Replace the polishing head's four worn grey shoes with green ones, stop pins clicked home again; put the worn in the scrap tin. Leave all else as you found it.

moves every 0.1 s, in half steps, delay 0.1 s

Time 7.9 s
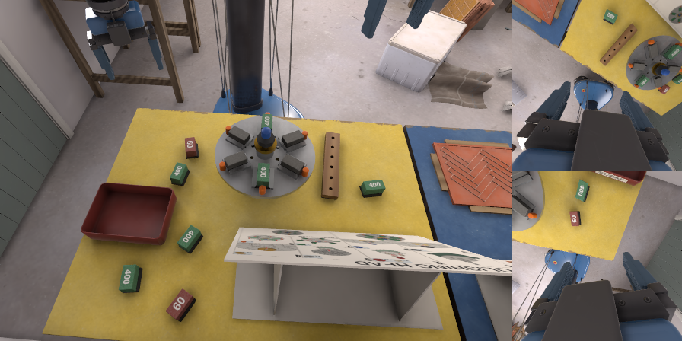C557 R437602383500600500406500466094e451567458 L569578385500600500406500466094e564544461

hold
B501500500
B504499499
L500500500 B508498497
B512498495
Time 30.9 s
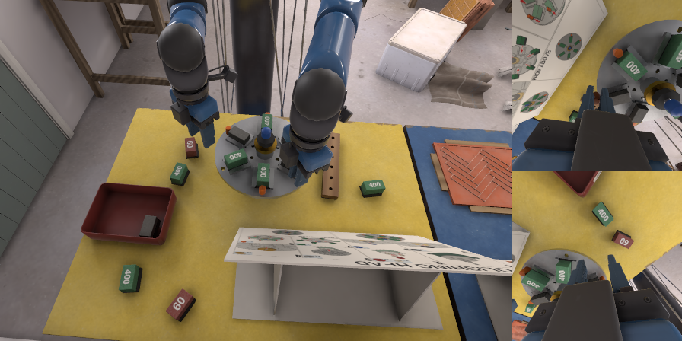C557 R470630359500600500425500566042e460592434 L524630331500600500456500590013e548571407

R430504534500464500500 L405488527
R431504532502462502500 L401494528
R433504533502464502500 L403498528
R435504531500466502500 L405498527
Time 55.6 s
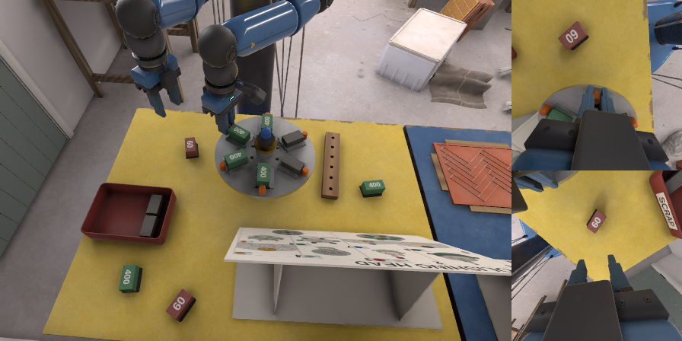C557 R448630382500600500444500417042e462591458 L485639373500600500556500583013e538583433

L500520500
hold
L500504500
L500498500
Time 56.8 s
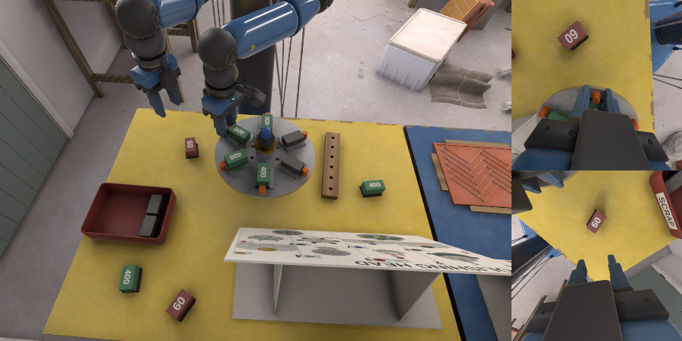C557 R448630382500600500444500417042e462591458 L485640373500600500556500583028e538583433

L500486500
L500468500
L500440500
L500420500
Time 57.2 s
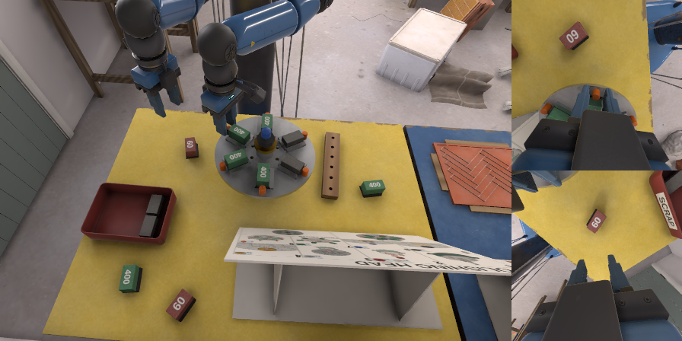C557 R448630382500600500444500417042e462591458 L485638373500600500556500583027e538583433

L500420500
L502432502500500500500
L502452502
L500470500
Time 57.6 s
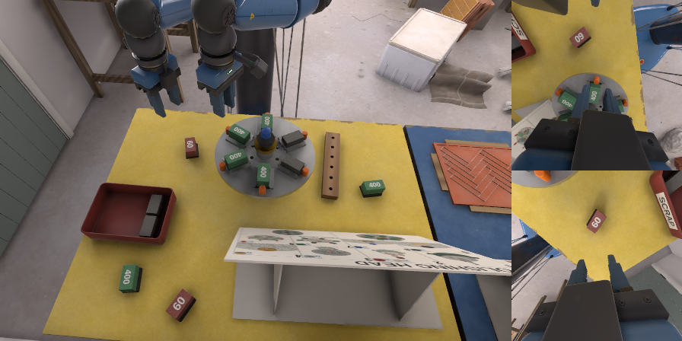C557 R448630382500600500444500417042e462591458 L485620373500600500556500583027e536582431

hold
L500496500
hold
L500500500
B500500501
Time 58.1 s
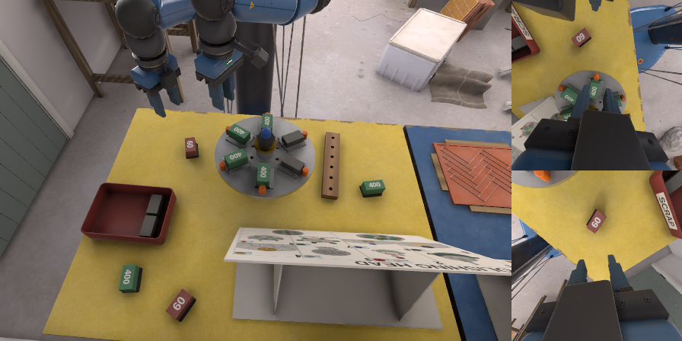C557 R448630382500600500444500417042e462591458 L485616373500600500556500583027e536581431

B501499509
B503496523
B505493538
B507492550
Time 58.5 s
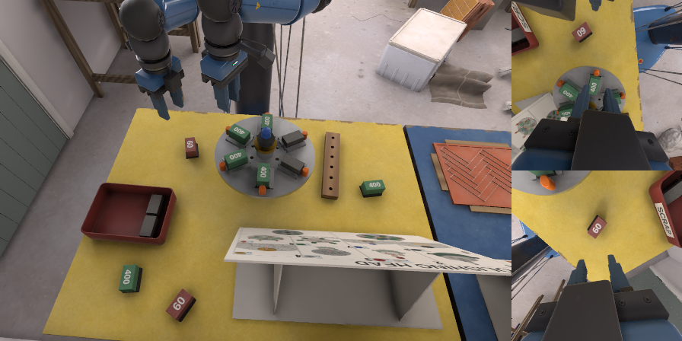C557 R452630378500600500448500414042e462591456 L489616371500600500551500586027e536581431

B508491560
B509490566
B509489567
B508490564
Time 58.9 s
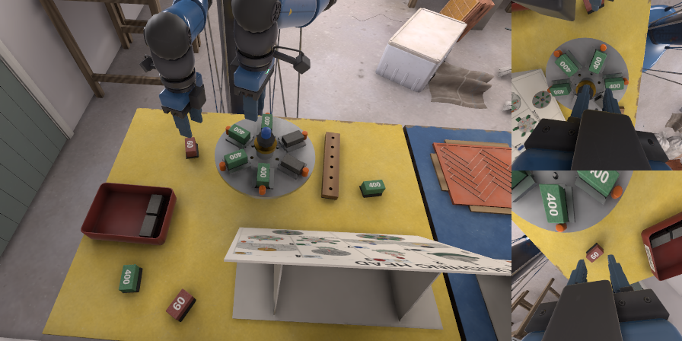C557 R467630364500600500465500406042e463591444 L505616365500600500534500594027e540581432

B507491557
B506493547
B504495533
B502497517
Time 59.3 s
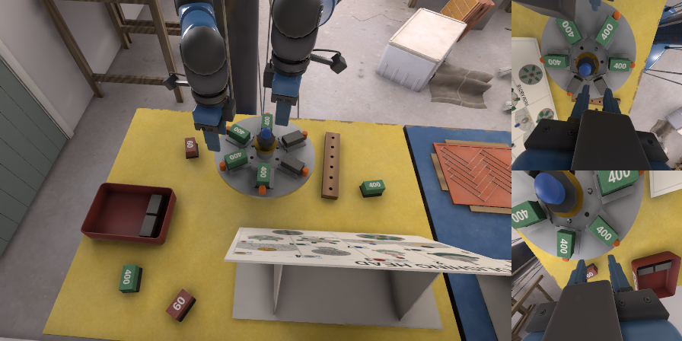C557 R483630355500600500481500402042e465591432 L520616362500600500519500598027e544581434

hold
hold
hold
hold
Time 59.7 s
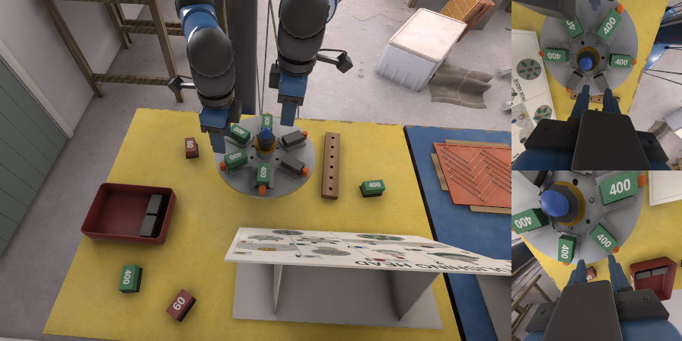C557 R484630355500600500483500401042e466591430 L521616362500600500517500599027e544581435

hold
R500500498500498500500 L502502500500498500500
R495500493500488500500 L508508503500490500500
R490502488500476500500 L517514509500482500500
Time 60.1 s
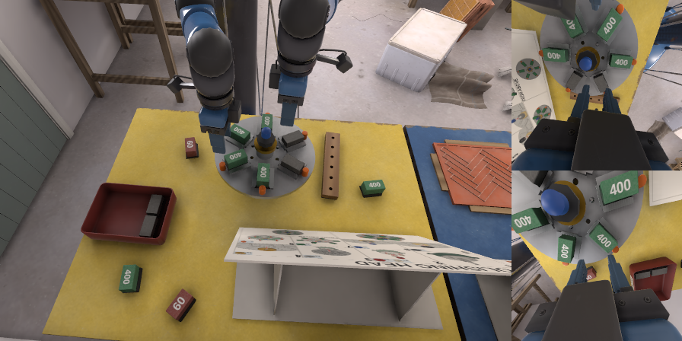C557 R484630354500600500484500401042e466591430 L521616362500600500516500599027e544581435

R486502486500468500500 L525522512500474500500
R486502484500466500500 L528528514500468500500
R486502482500464500500 L530530515500466500500
R485502482500464500500 L530528515500466500500
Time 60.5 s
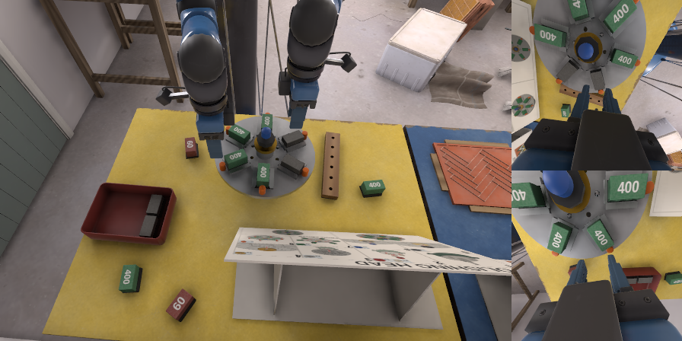C557 R481631351500600500509500400042e467591428 L527622365500600500494500600027e547583439

R484504484500464500500 L530528515500466500500
R486504484500464500500 L528530514500466500500
R486502486500470502500 L528530514500466500500
R490502488500476502500 L526532514500468500500
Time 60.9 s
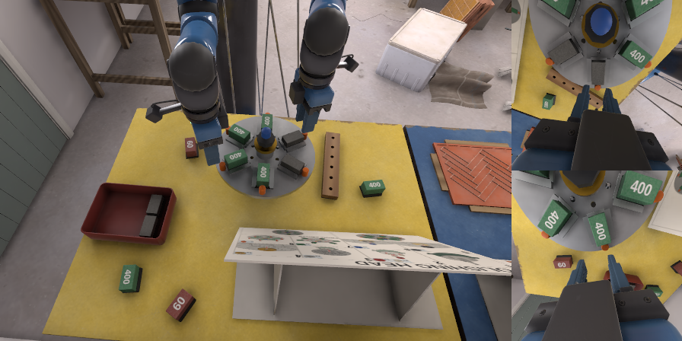C557 R478631347500600500536500407042e469592424 L534629368499600500468500595027e550586444

R495500493498486500500 L517528509500480500500
L507520505500492500500
L502510500
hold
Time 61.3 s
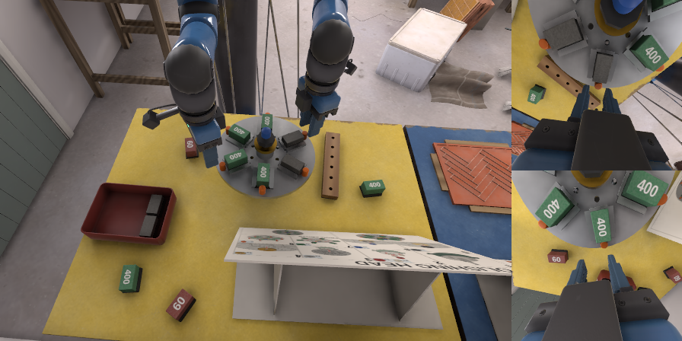C557 R477632346500600500544500410042e469592423 L537634369499600500456500590027e552587447

hold
hold
L500514502
L499528504
L497530504
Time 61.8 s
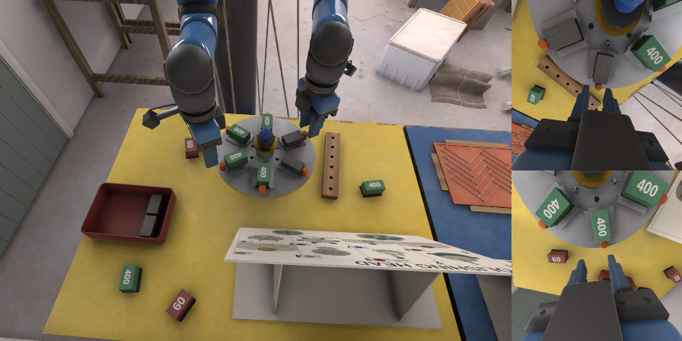C557 R477632346500600499544500410042e469592423 L537635369499600500456500590027e552587447

L498524500
L500514500
L500504500
hold
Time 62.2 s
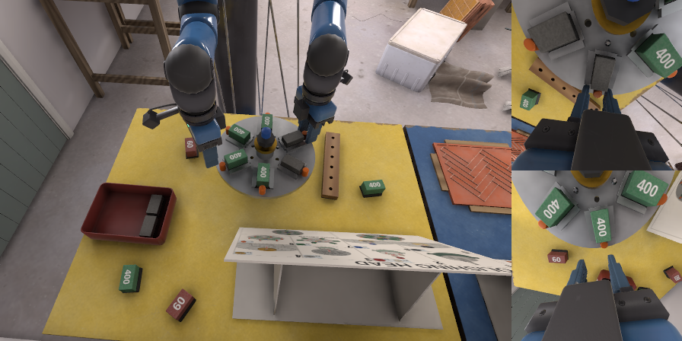C557 R477632346500600499544500410042e469592423 L537641370499600500456500590027e552588448

L500500500500500500472
hold
hold
hold
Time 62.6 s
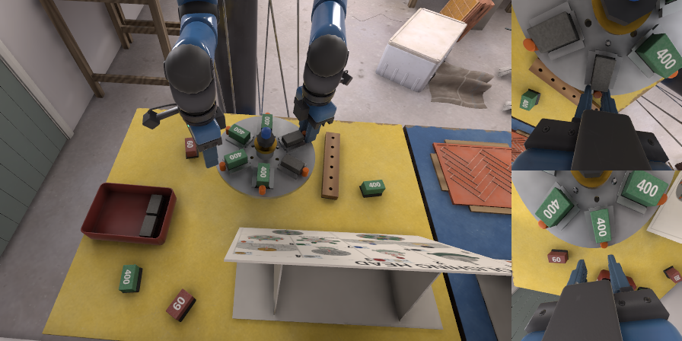C557 R477632346500600499544500410042e469592423 L537641370499600500456500590014e552588448

L500498500
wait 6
L500496500
hold
hold
R510498489 L500484500
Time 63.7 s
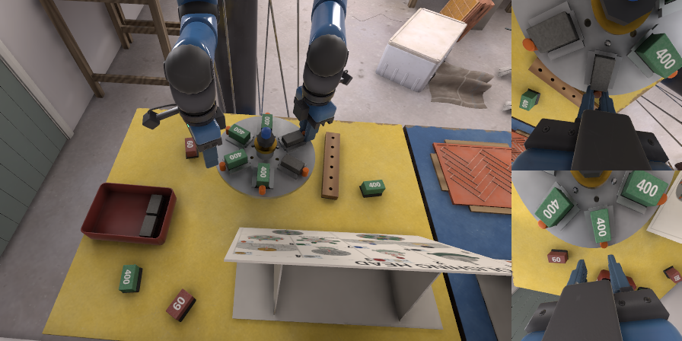C557 R477632346500600499544500410042e469592423 L537641370499600500456500590013e552588448

R522498477 L500468500
R541496457 L502454500
R559496442 L508454503
R572496434 L525468512
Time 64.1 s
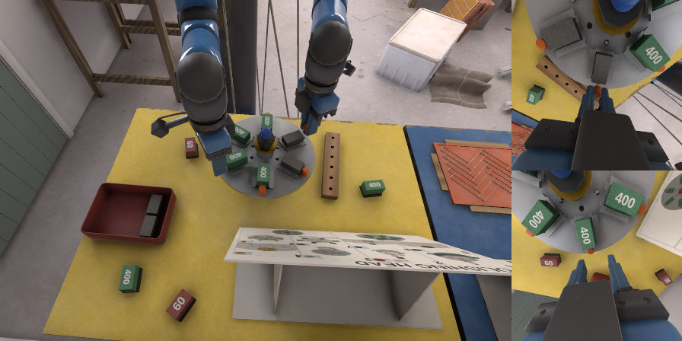C557 R484631338500600499544499410042e469592417 L537634370499600499456500590013e552587448

R581498433 L544480519
R585498442 L566494530
R589496456 L583502538
R592496481 L589504543
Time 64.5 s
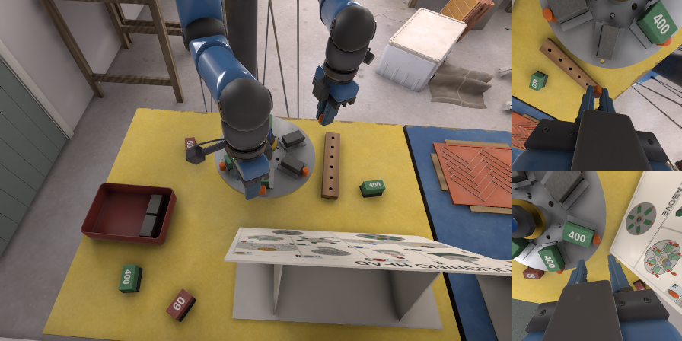C557 R502631325500600500544500410042e475591400 L549630375499600500456500590013e554589452

R592496507 L591504544
R579498542 L589504543
R560498571 L585504539
R541498591 L574502533
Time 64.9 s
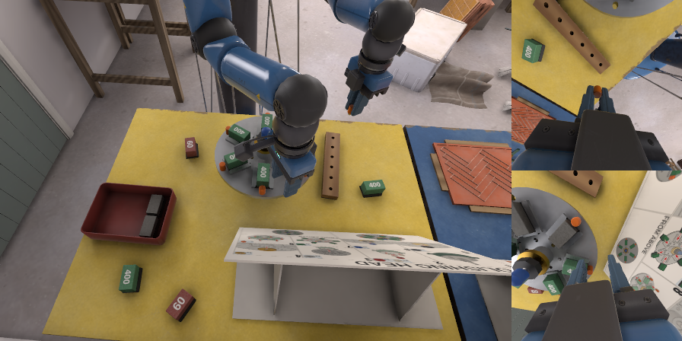C557 R521630329499600499544500410042e481590395 L569631384499600500456500590013e559591461

R528498599 L560502529
R517500604 L540502520
R510500600 L523500511
R503504587 L512500504
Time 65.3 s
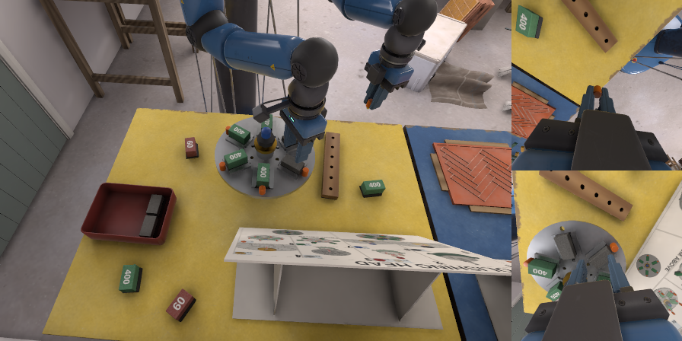C557 R527630352500600499544499410042e476592407 L580632390499600500456500590013e560592465

R502510571
R500526544
R499540520502500500500
R499536506
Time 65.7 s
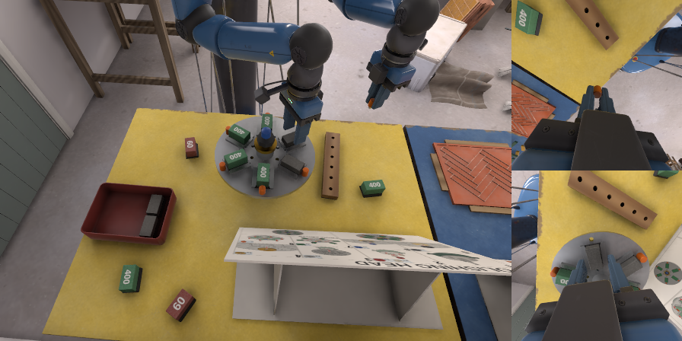C557 R527634365500600499544499410042e468592415 L581632390499600500456500590013e560592465

R500524502
R500512500
hold
hold
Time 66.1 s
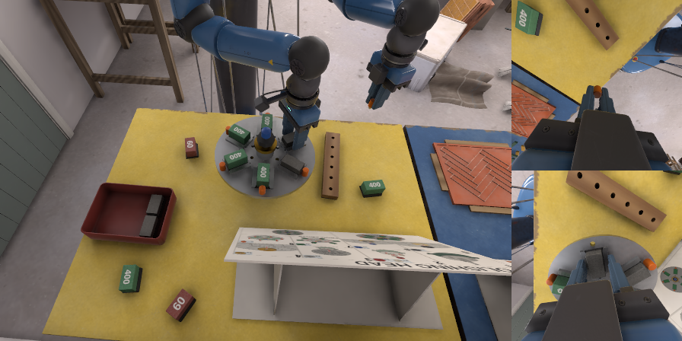C557 R527639365500600500544500410042e467592416 L581632390499600500456500590013e560592465

R500498500500500500460
hold
R500500500
hold
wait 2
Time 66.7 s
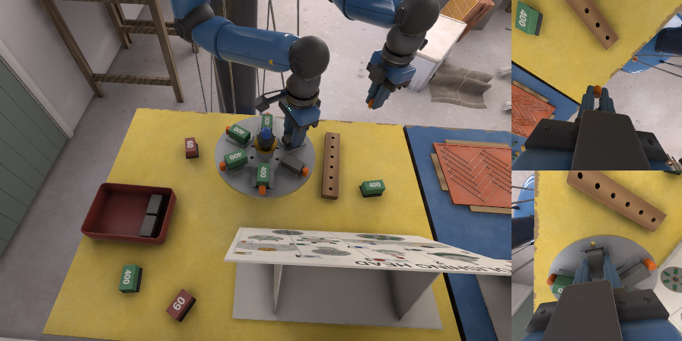C557 R527639365500600500544500410027e467592416 L581632390499600500456500590013e560592465

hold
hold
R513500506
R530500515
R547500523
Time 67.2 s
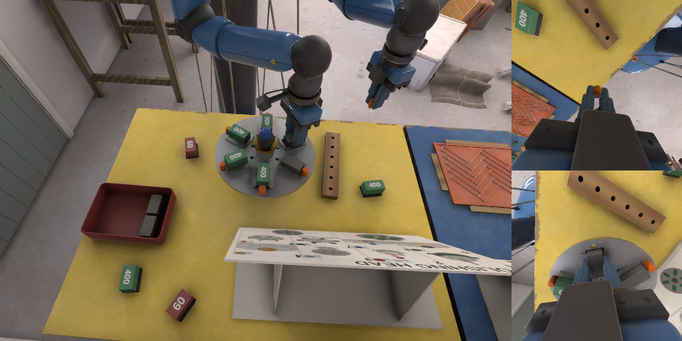C557 R529639366500600500544500410026e467592416 L581632390499600500456500590013e560592465

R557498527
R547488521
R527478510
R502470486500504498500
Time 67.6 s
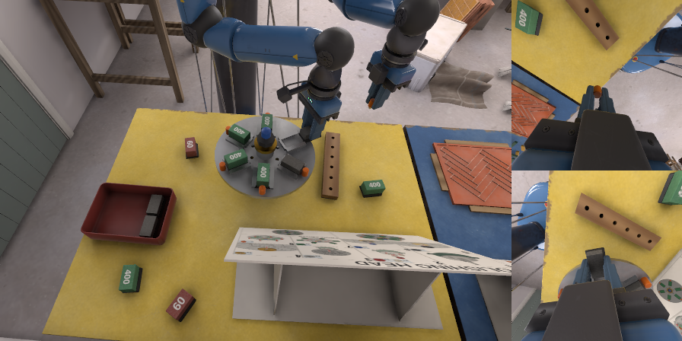C557 R539638371499600500544500410027e472592412 L581632390499600500456500590013e560592465

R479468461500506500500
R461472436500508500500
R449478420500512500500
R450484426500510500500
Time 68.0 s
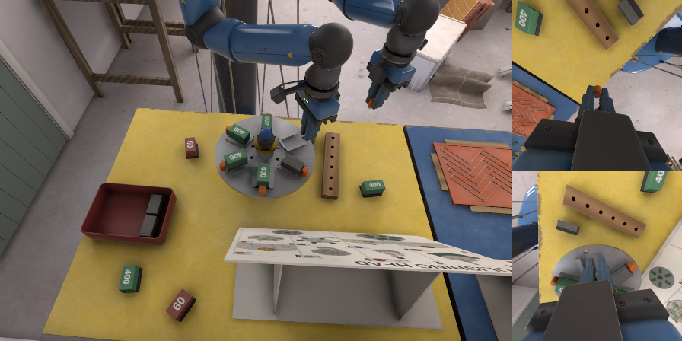C557 R534631360500600500539500408002e474592410 L581632390499600500456500590013e560592465

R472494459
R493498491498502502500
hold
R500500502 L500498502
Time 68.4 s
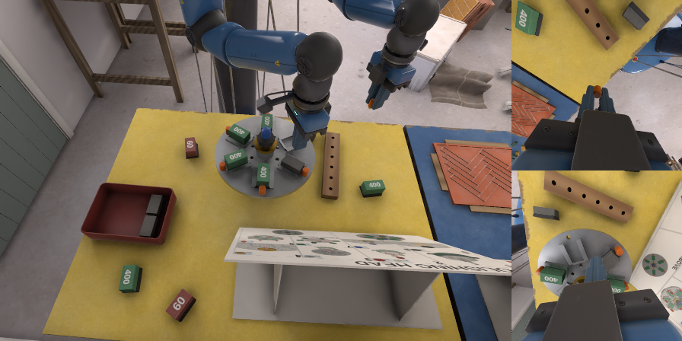C557 R529630353500600500535500407000e475592408 L581632390499600500456500590013e560592465

hold
hold
R504504511500502500540
R510508526500506500540
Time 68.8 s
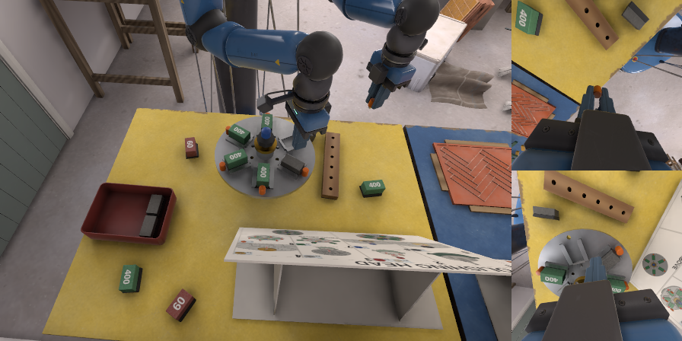C557 R529630353500600499535499406000e475592408 L581632390499600500456500590013e560592465

R519512547500512500540
R527518567500518500540
R533524580500522500540
R534526584500522500540
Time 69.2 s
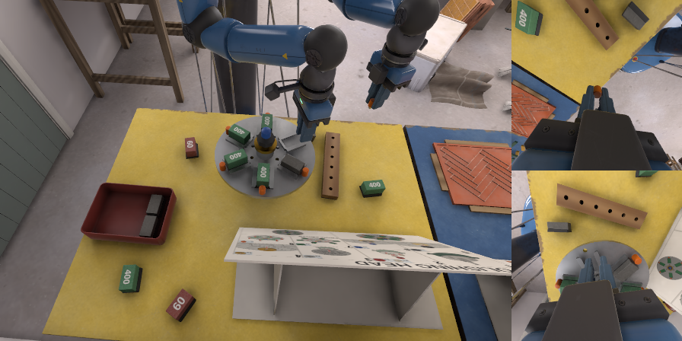C557 R534633365499600499525499403022e472592411 L581632390499600500456500590013e560592465

R533528582500522498537
R531530575500520498500
R524536558502516500500
R517540539502510500500
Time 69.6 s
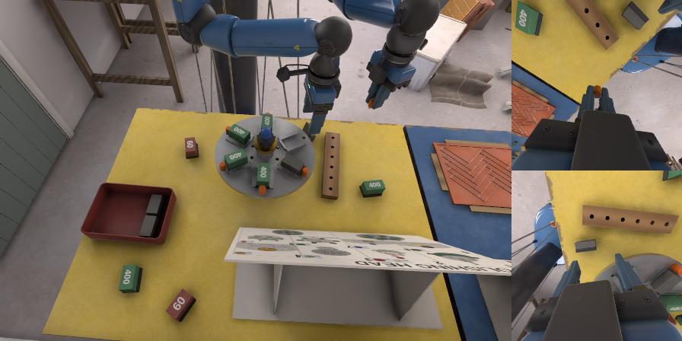C557 R541640382499600499509499400066e469592414 L581632390499600500456500590013e560592465

R509532522502506498500
R504520511
R501510504
hold
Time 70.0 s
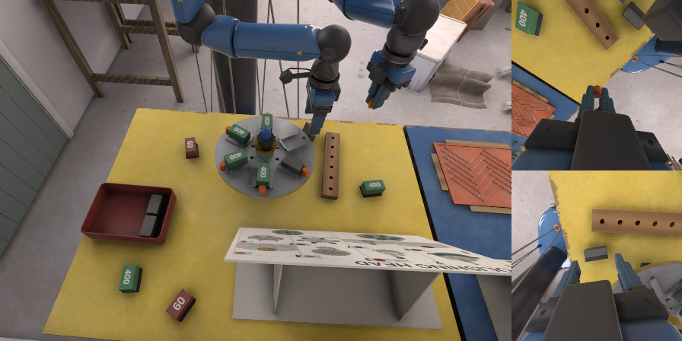C557 R543646386500600500505500400066e468592414 L581632390499600500456500590013e560592465

hold
hold
R500512500
R500528500
R500542502
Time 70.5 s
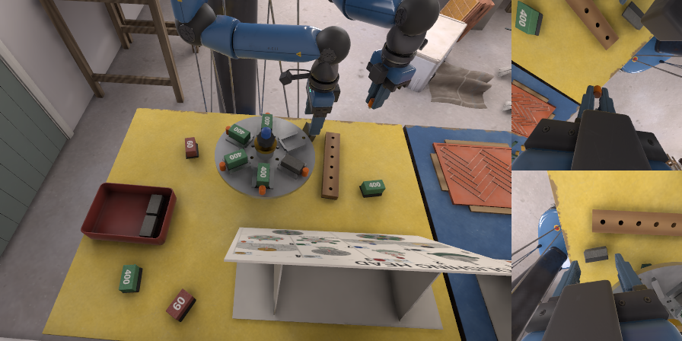C557 R543648387500600500505500400066e468592414 L581632390499600500456500590013e560592465

R500548502
R500538500
R502522500
R500510500
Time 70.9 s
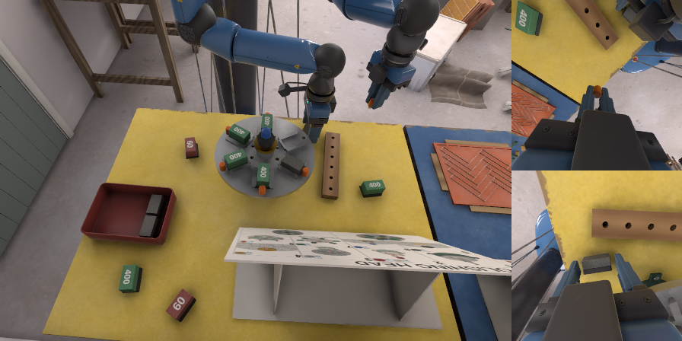C557 R543657387500600500505500400066e468592414 L581632390499600500456500590013e560592465

hold
hold
R500500502498500500460
R500500502500500500460
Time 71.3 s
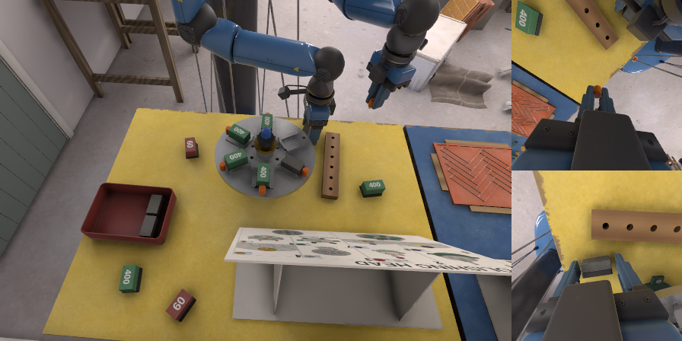C557 R543658387500600500505500400066e468592414 L581632390499600500456500590013e560592465

R500500500500500500460
hold
R500500500500500500460
R500500500500500500490
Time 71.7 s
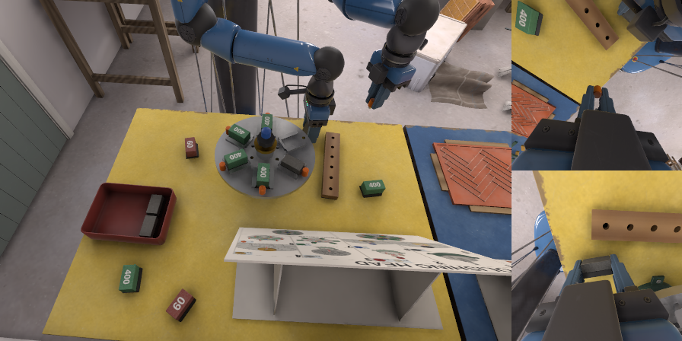C557 R543658387500600499505499400050e468592414 L581632390499600500456500590013e560592465

R500500500500500500490
R500500500500500500490
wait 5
R500484500
R500464500
R499436494
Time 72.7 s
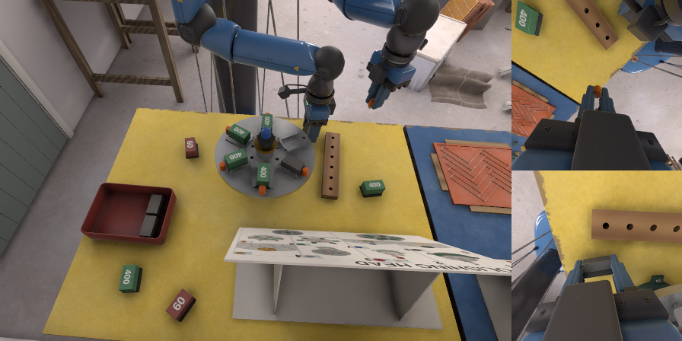C557 R543657387500600499505499400050e468592414 L581632390499600500456500590013e560592465

R496416483
R491416464
R488426444500502502500
R483446423500504502500
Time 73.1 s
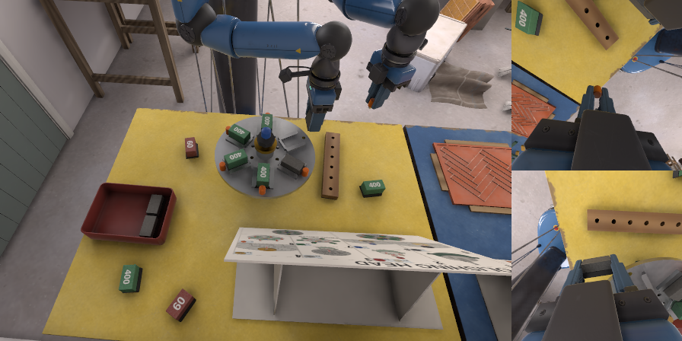C557 R542641383500600500506499400050e469592414 L581632390499600500456500590013e560592465

R477466406
R470476399500502500500
R466478400
R462482401498502500500
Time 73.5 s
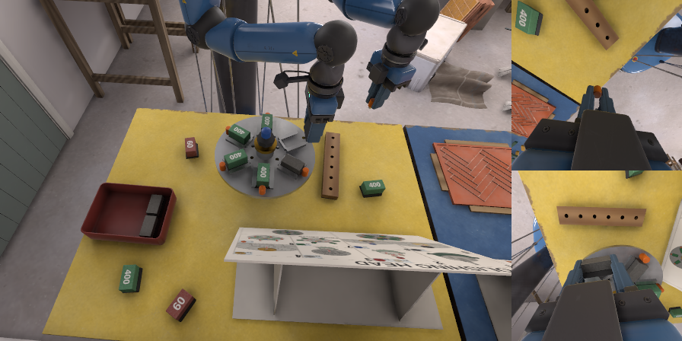C557 R537632363500600500504500400050e475592410 L581632390499600500456500590013e560592465

R456486401498504502500
R450490402
R447492407498502500500
R440494410498502500500
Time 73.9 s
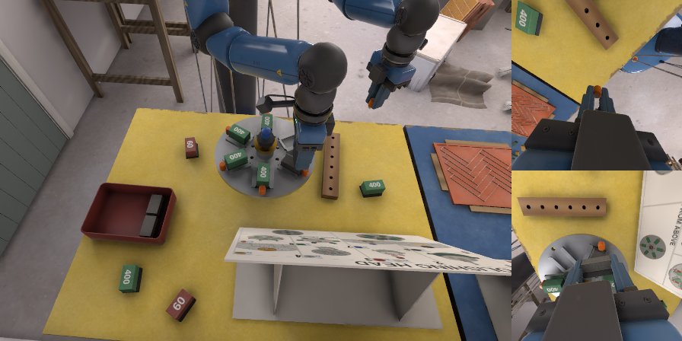C557 R528629342500600500502500400050e479591402 L581632390499600500456500590013e560592465

R432494415498504502500
R424494422
R419496430500502500500
R412498437500502500500
